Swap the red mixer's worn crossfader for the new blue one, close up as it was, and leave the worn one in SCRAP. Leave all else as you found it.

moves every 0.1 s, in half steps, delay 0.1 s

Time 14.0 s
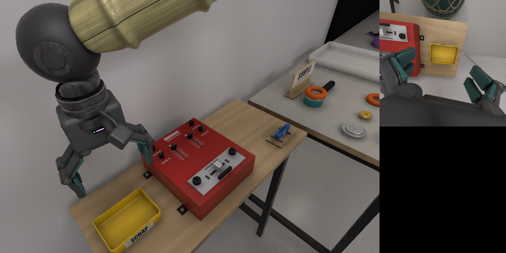C541 R463582315500600499416500446112e576490336

hold
R509504507
R525512516502498500460
R549524533502494500460
R572536549500492500460e564514542
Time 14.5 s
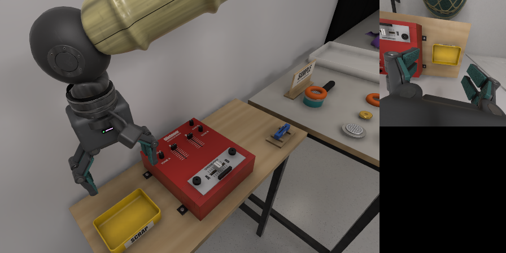C541 R466584318500600500417500445092e579490336

R585544560500490500460e578522551
R589546563500490500462e582524548
R589546559500490500500e582526544
R589546559500490498500e582530542
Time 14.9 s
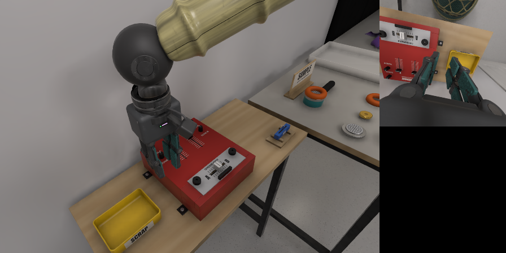C541 R485593331499600500421499439028e595494346

R589546561500490498500e585534540
R589544561500490498500e585536536
R579538554500492498500e576532529
R560530542500494498500e560528522
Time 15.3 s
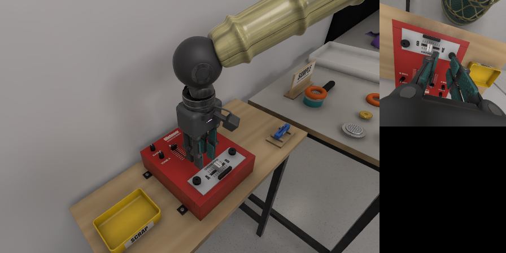C541 R502603343500600500425499434028e614502356

R536520525
R515508511
hold
hold
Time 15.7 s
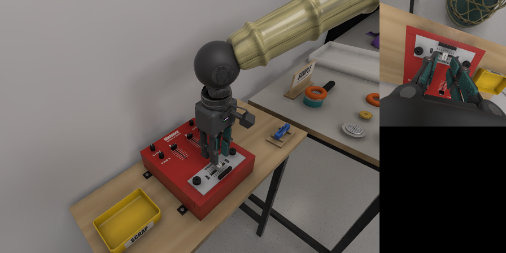C541 R511607349500600499427500432028e623506359

hold
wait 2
R496508502
R491516505
R494530503
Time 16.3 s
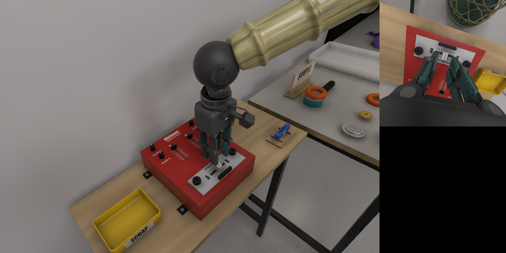C541 R511608350500600500427500432028e622506359

R498538500
R500534500
R498524500e493508511
R500514500
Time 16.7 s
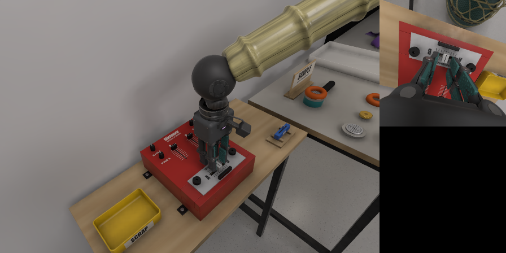C541 R510614350501600500427500432028e618507361

hold
hold
R498498498500500500478
R498500500
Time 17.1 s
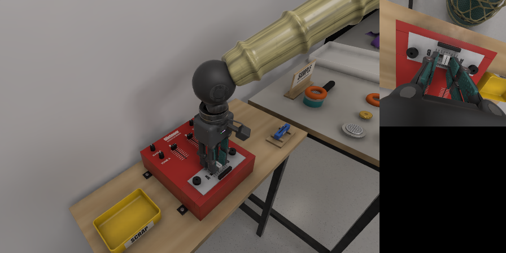C541 R510617350500600500427500432028e618508362

R500500500
hold
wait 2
R500494500
R500486500
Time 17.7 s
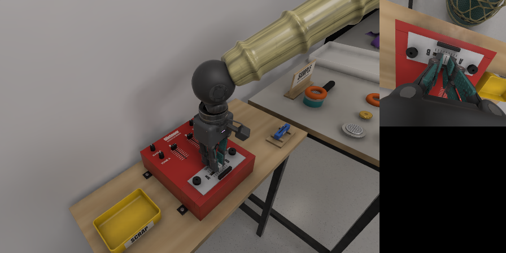C541 R510617350500600500427500432012e618507362

R500472500
R498458502
R489470513
R475484526e487506509
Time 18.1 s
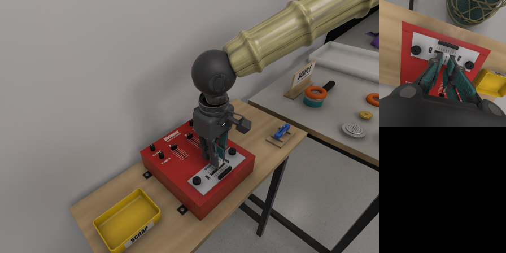C541 R510612350500600500427500432012e620506360

R462496539e472510517
R456504546e464510517
R469518531e470510515
R489530511e483508510
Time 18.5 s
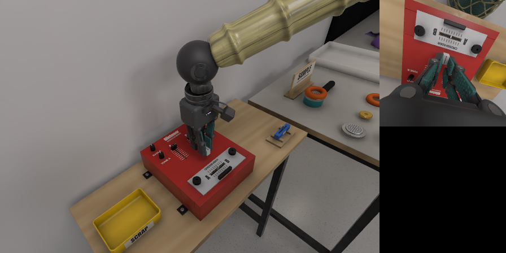C541 R501611359501600499427500432012e614508363

R500532502502500502500e489506507
R500528500e493506507
R500518500
R500510498500500500514
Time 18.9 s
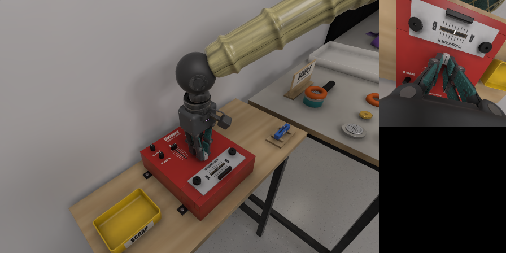C541 R501617360500600500427500432012e611510365

hold
hold
hold
R500498500
hold
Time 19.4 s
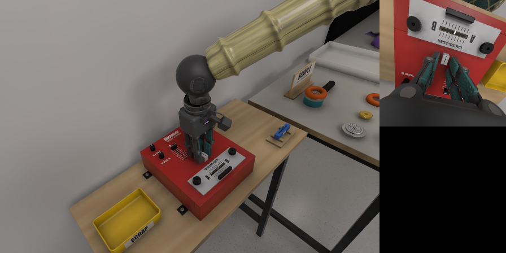C541 R501618360500600500427500432026e610510365

hold
hold
R500486500
R500472498500502500500
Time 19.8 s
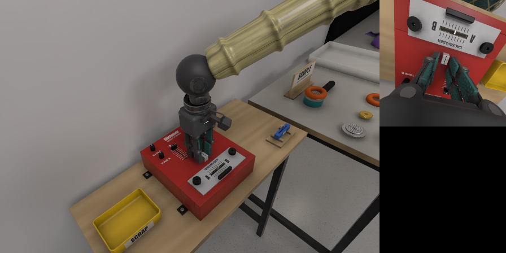C541 R501617360500600500427500432026e610510365

R499468492500516500500
R498476484500536500504e497472472
R495488471500566500500e482456454
R494496459500592500500e468440431
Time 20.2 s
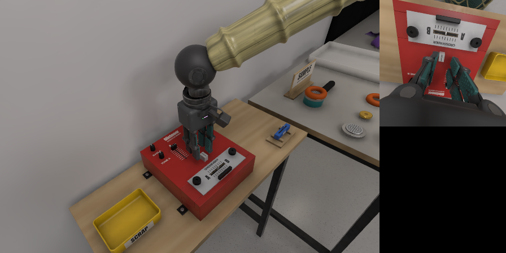C541 R501612357500600499415500448030e611506361

R494498453502606500500e460432414
R494496453502610500500e455430403
R494496455500610502500e451432397
R494498455500610502500e450438391
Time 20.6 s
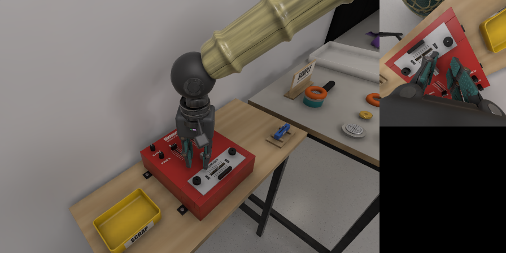C541 R500612348500600500401500514030e603492343

R494498457500604502500e450448391
R496498461500592502500e453460397
R496498474498564500500e469474429
R499500486498534500500e483488464
